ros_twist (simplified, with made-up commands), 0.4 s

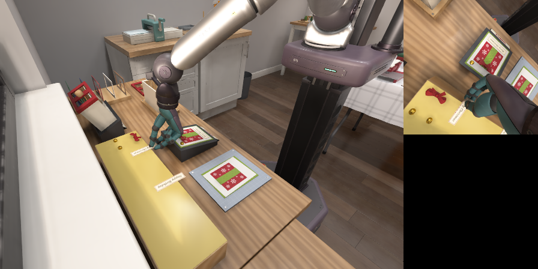R 665 -143 76, 71 -1 -71, -71 1 -71, 0, tips 15 39 124, 23 52 124, 6 52 124, -9 41 58, -21 40 53. Base. Camera 855 337 486, -49 -63 -60, -79 62 0

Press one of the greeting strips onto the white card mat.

twist: {linear: {x: -0.011, y: 0.003, z: 0.096}, angular: {x: 0.00, y: 0.00, z: -0.02}}
gripper: {position: 0.000}
thumb: {thumb_x: 0.000, thumb_y: 0.000, thumb_z: 0.000}
index: {index_x: -0.001, index_y: -0.003, index_z: 0.000}
middle: {middle_x: 0.001, middle_y: -0.002, middle_z: -0.001}
ring: {ring_x: 0.000, ring_y: 0.002, ring_z: -0.003}
little: {little_x: -0.001, little_y: 0.002, little_z: -0.003}
cmd_vel: {linear: {x: 0.000, y: 0.000}, angular: {z: 0.000}}
